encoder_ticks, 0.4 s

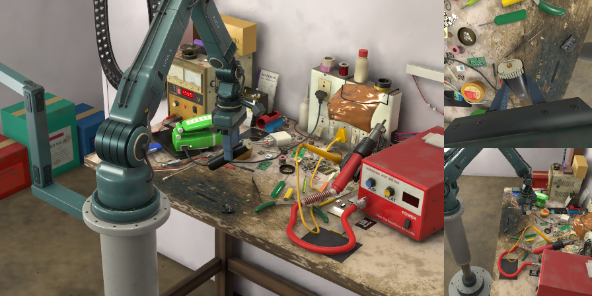R joints -12 41 109 3 29 82, 437 78 83, 2 -5 -100, -95 -31 0, 36. Camera -871 -970 940, 69 57 -45, 64 -77 1
1911,2512,3294,2085,2381,2984,36

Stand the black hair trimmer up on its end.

1795,2522,3284,2312,2390,3026,0
